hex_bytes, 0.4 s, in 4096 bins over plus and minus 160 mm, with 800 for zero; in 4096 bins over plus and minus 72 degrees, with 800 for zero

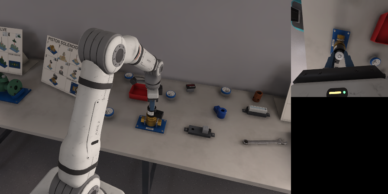R 35 707 730, 0 100 0, -2 0 100, 29. Base. Camera 849, 0 67 75, 100 -1 0

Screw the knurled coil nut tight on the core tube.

7FF7FD8048027FDD11FFF800800800
